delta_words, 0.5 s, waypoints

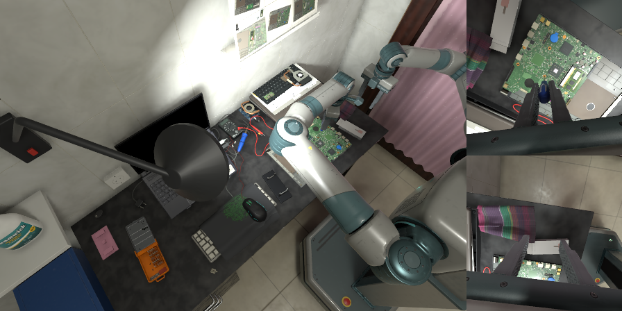R 545 983 785, 0 100 0, 64 0 -77, 60. L 353 1017 686, 0 100 -1, -22 -1 -98, 19. Base. Camera 1131, -5 88 47, 100 5 0

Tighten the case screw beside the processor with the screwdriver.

R down 1 L left 2 down 5 near 3 cw 71 close 19 B500500500
